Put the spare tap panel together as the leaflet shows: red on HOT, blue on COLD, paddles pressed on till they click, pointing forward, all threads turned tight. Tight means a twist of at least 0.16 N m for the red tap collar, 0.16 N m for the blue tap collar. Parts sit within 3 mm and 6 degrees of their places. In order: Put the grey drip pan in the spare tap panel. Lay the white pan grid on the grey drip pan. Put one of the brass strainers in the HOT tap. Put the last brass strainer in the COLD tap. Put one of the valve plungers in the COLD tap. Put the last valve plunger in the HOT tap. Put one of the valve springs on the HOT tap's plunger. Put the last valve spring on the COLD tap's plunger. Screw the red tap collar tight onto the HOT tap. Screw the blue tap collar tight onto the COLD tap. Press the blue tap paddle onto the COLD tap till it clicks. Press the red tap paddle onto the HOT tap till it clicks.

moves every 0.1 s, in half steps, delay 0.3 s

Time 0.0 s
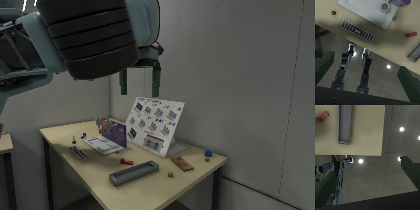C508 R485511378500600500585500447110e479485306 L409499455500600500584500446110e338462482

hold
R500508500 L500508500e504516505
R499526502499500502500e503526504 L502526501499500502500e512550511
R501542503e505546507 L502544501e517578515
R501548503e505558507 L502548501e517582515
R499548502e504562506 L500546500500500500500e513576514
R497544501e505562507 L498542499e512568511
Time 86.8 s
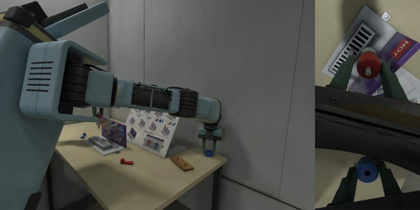C508 R569591451501600500593500464036e522519393 L412553497502600501543499591037e334503490

L500502496500620500500
L500502496502620501500e500500500
L500502496502620501500
L500500496500620500500
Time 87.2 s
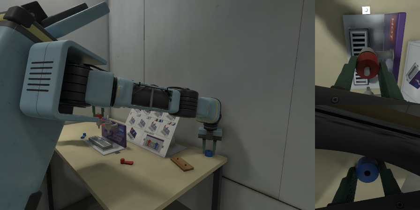C508 R569591451501600500593499464036e522519393 L412553497502600500592498538036e334503490

L498500495499620502500e500498500
L498500495501620503500
L498500495502620501500
L498500495502620501500e500498500
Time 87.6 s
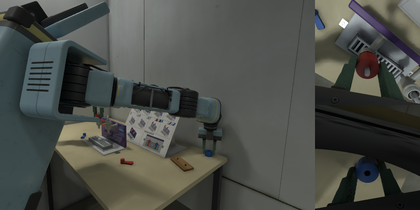C508 R569591451501600500593499464036e522519393 L412553497503600500588498453036e334504490

L497500496501620503500
L497500496501620503500
L497500496504620502500e500498500
L497500496504620502500
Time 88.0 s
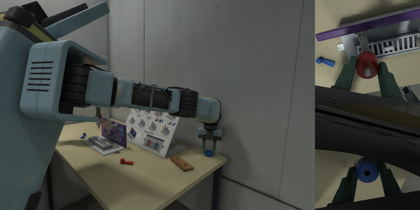C508 R569591451501600500593499464036e522519393 L412553497503600500519499402036e334504490

L497500496502620501500
L499500497502620501500e496498500
L499500497503620499500
L499500497503620499500
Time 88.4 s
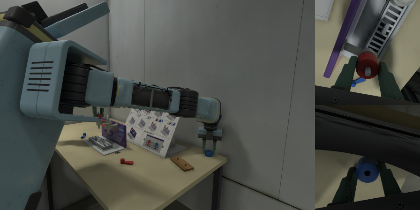C508 R569591451501600500593499464036e522519393 L412553497502600500436501423036e334504490

L499500497501620498500e496498500
L499500497501620498500
L499500497501620498500
L499500497500620500500e496500500
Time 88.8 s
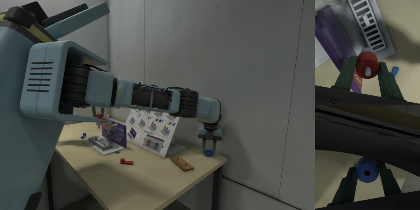C508 R569591451501600500593499464036e522519393 L412553497502600500400502501036e334504490

L499500497500620500500
L499500497500612500500
L499500497500572500500
L499500497500528500500
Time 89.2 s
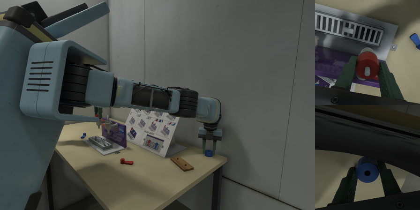C508 R569591451501600500593499464036e522519393 L412553497502600500447501585036e334504490

hold
hold
L499500497500452500511e496494500
L499500497500404500500
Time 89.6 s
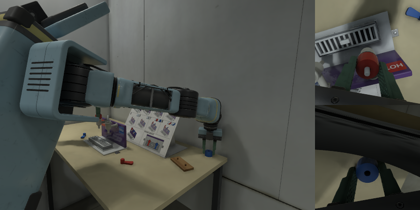C508 R569591451501600500593500464036e522519393 L412553497502600500476500597036e334504490

L501500498500386500500
L500500500500384500500e500496500
L500500500500382500500
L500500500500382500500
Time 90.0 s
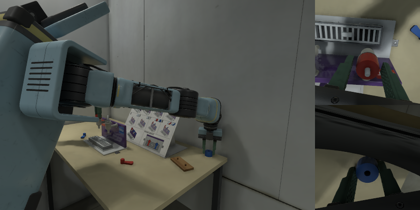C508 R569591451501600500593499464036e522519393 L412553497502600500435501576047e334504490

L502502501498384499500e500498500
L502500501500384500500
L500498500500382500500
L501500498498382499500e502500501
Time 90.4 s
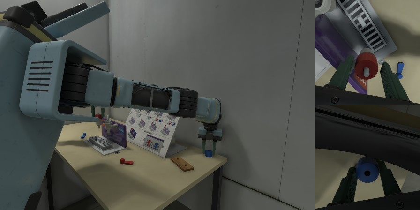C508 R569591451501600500593499464036e522519393 L412554497502600500401502486047e334504490

L500500500498384499500
L500500500500384500500
L500500500500382500500e504498500
L500502500497382501500
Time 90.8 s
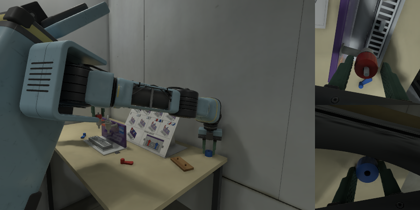C508 R569591451501600500593499464036e522519393 L412553497502600500440502420047e334504490

L502500501498384499500e500496500
L502500501500384500500
L500500500500384500500
L500500500498382499500e500498500
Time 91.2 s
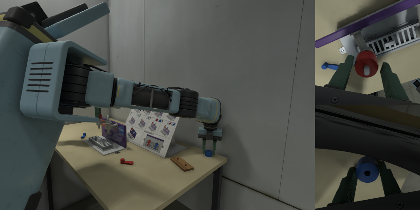C508 R569591451501600500593499464036e522519393 L412553497502600500524500403047e334504490

L500500500498382499500
L500500500500384500500
L500502500500384500500e500498500
L502500501498384499500
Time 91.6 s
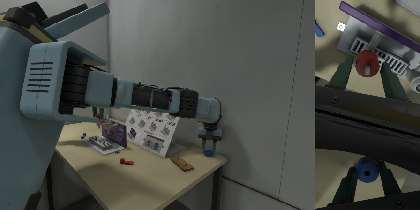C508 R569591451501600500593500464036e522519393 L412553497502600500595498468047e334503490

L502500501498382499500
L500500500500382500500e500498500
L500500500500384500500
L500500500500400500476
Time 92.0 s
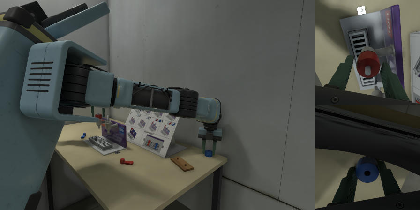C508 R569591451501600500593499464036e522519393 L412553497502600500590498543047e334503490

L500502500500482500500
L500500500500570500500e500496500
L500500496500610500500
L500500496500618500500
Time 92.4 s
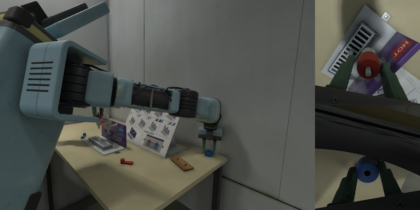C508 R569591451501600500593499463036e522519393 L412553497502600501542498591037e334504490

L500500496499620502500e500498500
L500500496499622502500
L500500496500620500500
L500500496502620501500e500498500
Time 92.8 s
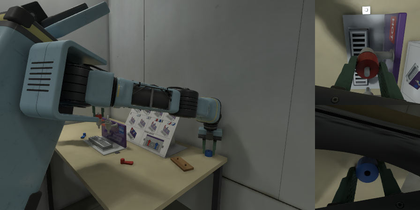C508 R569591451501600500593499463036e522519393 L412553497502600501592498539036e334504490

L498500495502620501500
L498500495502620501500
L498500495501620503500e504498500
L498500495501620503500
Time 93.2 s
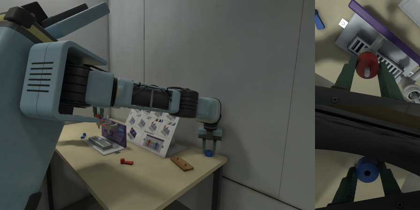C508 R569591451501600500593500463036e522519393 L412554497503600500583498444036e334504490

L497500496502620501500
L497500496502620501500e500496500
L497500496504620502500
L497500496504620502500
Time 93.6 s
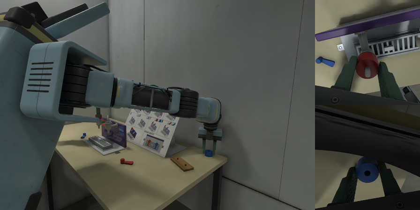C508 R569591451501600500593499464036e522519393 L412554497503600500519499402036e334504490

L497500496502620501500e500498500
L499500497503620499500
L499500497503622499500
L499500497503622499500e496498500
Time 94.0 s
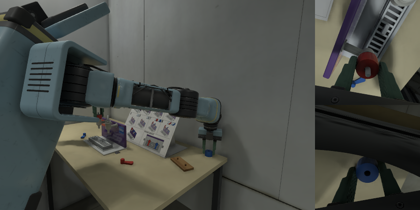C508 R569591451501600500593499464036e522519393 L412554497502600500436501423036e334504490

L499500497503620499500
L499500497501620498500
L499500497500620500500e496498500
L499500497500620500500
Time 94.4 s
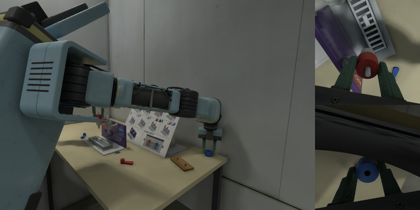C508 R569591451501600500593499464036e522519393 L412554497502600500400502502036e334504490

L499500497500620500500
L499500497500604500512
L499500497500524500500e496496500
L501498498500436500500
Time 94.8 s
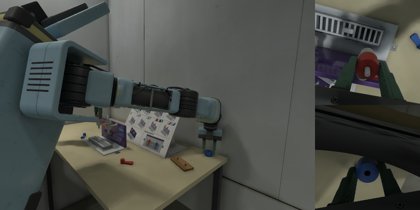C508 R569591451501600500593499464036e522519393 L412554497502600500438501579036e334504490

L502498501500396500500
L502502501500390500500e500498500
L500502500500388500500
L500500500500388500500
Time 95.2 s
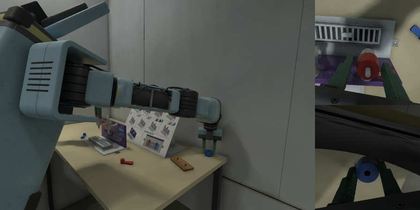C508 R569591451501600500593499464036e522519393 L412554497502600500436501577048e334504490

L500500500498388499500e496498500
L500500500498388499500
L500500500500388500500
L502500501500388500500
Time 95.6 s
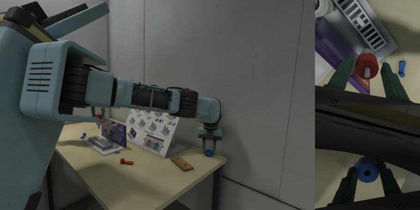C508 R569591451501600500593499464036e522519393 L412554497502600500400502492048e334504490

L502500501500388500500e500496500
L500500500500388500500
L500500500500390500500
L500500500498390499500e500498500
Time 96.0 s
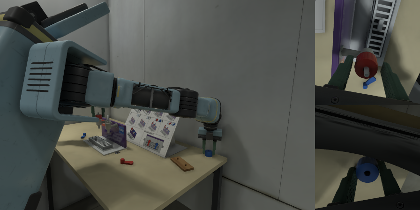C508 R569591451501600500593499464036e522519393 L412554497502600501441502420048e334504490

L500500500498424499476
L500500500500510500500
L500502500500582500500
L502502496499608502500e504498500
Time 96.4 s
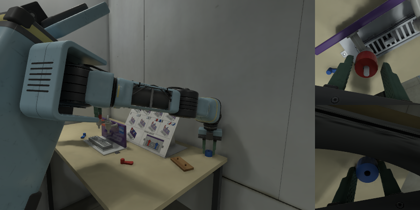C508 R569591451501600500593500464036e522519393 L412554497502600501506501400048e334504490

L502502496499614502500
L502502496500616500500
L501502494500616500500e500500500
L501502494500614500500
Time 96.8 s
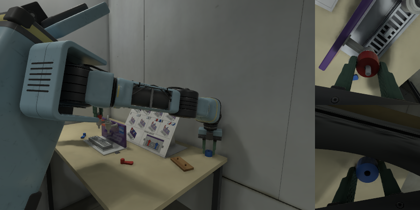C508 R569591451501600500593499464036e522519393 L412554497502600501453502412036e334504490

L501502494500614500500
L501502494502614501500e500498500
L499500493502616501500
L499500493500616500500
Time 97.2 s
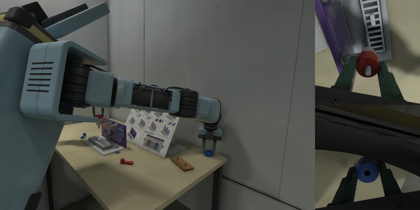C508 R569591451501600500593500464036e522519393 L412554498502600500401502488036e334504490

L499500493499614502500
L498500495501614503500e500496500
L496500494501616503500
L496500494501588503500
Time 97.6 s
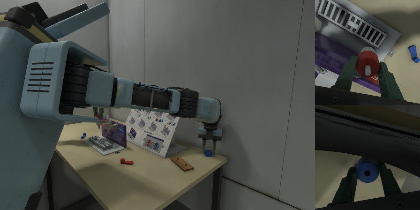C508 R569591451501600500593499464036e522519393 L412554497503600501419502558036e334504490

L499500497500542500500
hold
L504500497500506500500
L504500497500504500511
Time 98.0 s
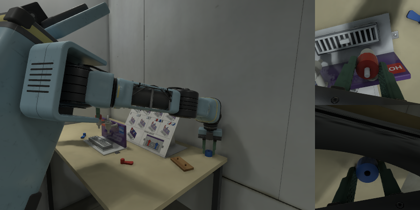C508 R569591451501600500593499464036e522519393 L411554497502600500473500596037e334504490

hold
hold
hold
hold
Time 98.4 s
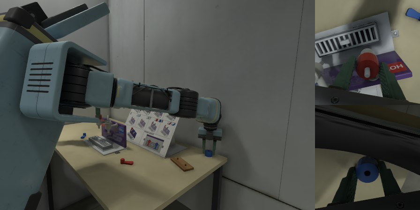C508 R569591451501600500593500464036e522519393 L412554497502600500475500597047e334504490

R499482497 L500484500
R499448497 L499460502
R490412497500494500500 L497438501500496500500e496464498
R472392493500486500500 L494428504500488500492e499456497
R457388487500476500500 L487440512500468500500
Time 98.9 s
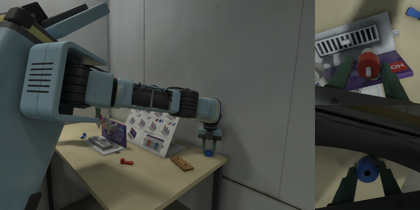C508 R569588451501600500593499464036e523517391 L412551497502600500476500597047e334502490

R442394482500466500500 L477464519500442500500
R426402482499456502500 L468488527502422501500
R415410481497450501500 L463508528501412503500e469498500
R406420481497444501500 L463524528499408502500e470506501
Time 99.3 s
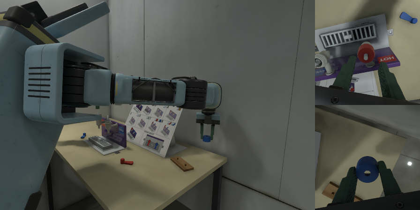C508 R563568450501600501596499473036e527509383 L410539498502600500465500594039e333496489

R399428482499436502500e503474472 L463532528500408500500e466512501
R394436484499430502500e502476483 L463542528500408500500e470518501
R390442486497426501500e500482496 L463546528500408500500e467520499
R386450491497422501500e498484508 L463550528499408502500e471522499
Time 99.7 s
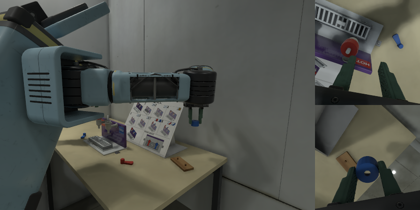C508 R542547446501600500599499516036e529501371 L402540505501600500411500546039e325497490

R382454493499418502500 L463550528499408502500e474522498
R381460495499414502500 L463554528500406500500e472526497
R381464500497410501500 L463556528502406501500e469526495
R383470505497408501500 L463560528502408501500e473528495
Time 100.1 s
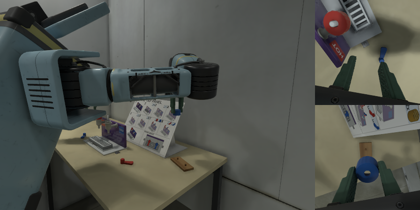C508 R518534444501600500575499567036e529497371 L394551511500600499403500478039e319502489

R387474510499408502500 L463560528500408500500e478530495
R391478511499408502500 L465562529501408498500e476526494
R393484515497408501500e471472570 L466564527501410498500
R400488520499408502500e467470569 L469554525500422500500
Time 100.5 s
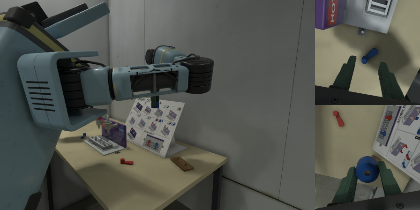C508 R496527444501600500524500597036e527494379 L386562516500600499434500425039e314506489

R405490523500408500500e464482571 L475540519502440501500
R409494528500408500500e456480572 L486524511502464501500
R412500531499408502500e452476568 L495512504500486500500
R416500536499408502500e451484565
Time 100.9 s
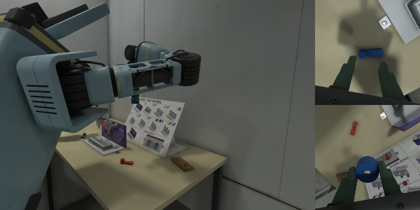C508 R472523448500600499455501589036e521489394 L379575523502600499494499400039e310512487

R423504541500408500500e444500570
R426510548500408500500e443510567
R432516550499408502500e445514559 L498500499500500500500
R438520556501410503500
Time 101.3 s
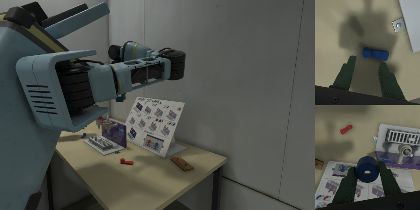C508 R453522456501600499408501539036e510484410 L377578524502600500511500401039e309513487

R447530560502414501500
R461532550502432501500
R479534532502458501500
R494524517502480501500
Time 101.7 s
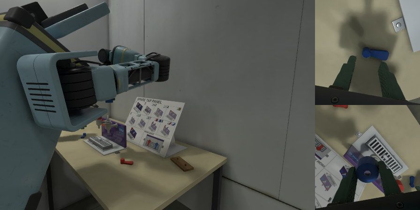C508 R436526469500600499407500463036e494489427 L377578524502600500511500401039e309513487

hold
hold
R500504500500500500500 L500504500
R504526502 L501526503
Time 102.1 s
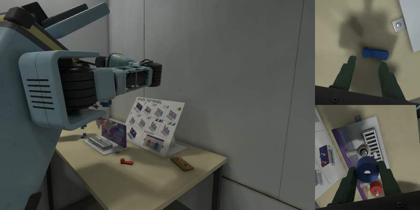C508 R432532475500600500421500438036e491493430 L377578524502600500511500401039e309513487

R507550504e508520497 L500548504
R509558505 L501550503
R509550505 L502538501500500500491
R504544502 L500526500
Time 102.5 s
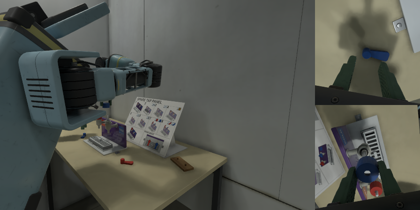C508 R432535475500600500421500438036e491494430 L377580524502600500511500401039e309514487

R502536501 L500512500500500500469
R500530500 L500504500
R500524500
R500522500
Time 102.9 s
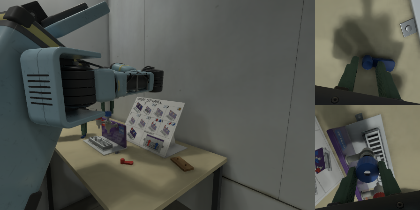C508 R434546476500600500421500438036e493499429 L377589525502600500511500401030e311518487

R500520500
hold
hold
R500508500
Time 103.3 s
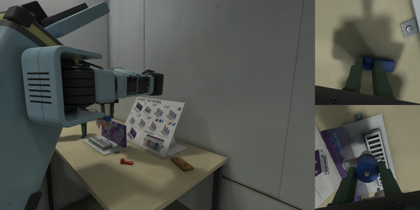C508 R434552476501600500421501438036e493503429 L377590525502600500511500401018e311519487

hold
R500508500499508502500
R499508502499548502500e499500502
R500508500499592502500e500498500
R500506500499612502500
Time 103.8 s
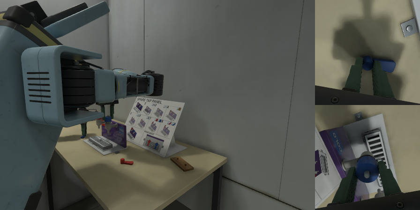C508 R434553476501600501421501439036e493503429 L377590525502600500511500401018e311519487

R498502499500614500500
R498502499500616500500e499502502
R498502499499616502500
R498502499499616502500e500496500
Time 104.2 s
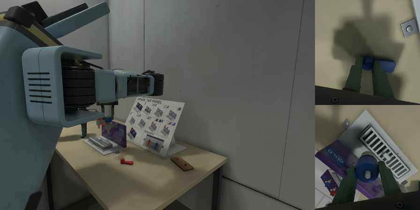C508 R434553476500600500400500502036e493503429 L377590525502600500511500401018e311519487

R498502499500616500500
R498502499500616500500
R498502499499614502500e500500500
R498502499501614503500
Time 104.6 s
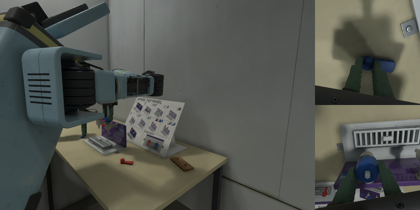C508 R434554476501600500429500571036e493503429 L377590525502600500511500401018e311519487

R498502499500616500500
R498502499500616500500e500498500
R500502500502614501500
R500502500502614501500
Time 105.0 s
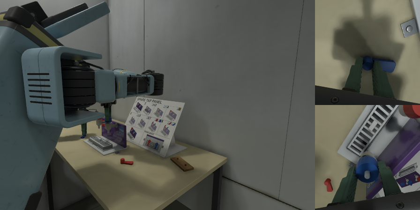C508 R435554476501600500509500600036e493503429 L377590525502600500511500401018e311519487

R500502500502616501500e500498500
R500502500502616501500
R500502500500616500500
R500502500500616500500e500496500
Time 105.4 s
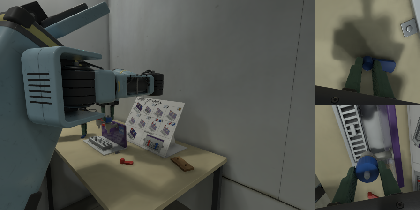C508 R434554476500600500588500548036e494502429 L377590525502600500511500401018e311519487

R500502500500616500500
R500502500500616500500
R500502500500614500500e500496500
R501502498500614500500
